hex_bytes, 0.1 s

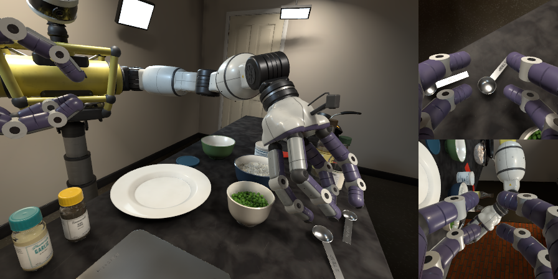R -252 44 370, 77 17 61, 14 -98 11, 27, tips 30 -26 235, 29 26 235, -29 26 235, -29 -26 235. L 259 243 344, 34 74 -58, -87 1 -50, 54, tips 29 40 234, 29 -40 234, -29 -40 234, -29 40 234. Camera 337, 2 33 95, 100 -6 0

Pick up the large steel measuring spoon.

800800800800800800DE18008008008008008008008008008008008007F17F8834800800800BAD800800800800800800800800800800800800
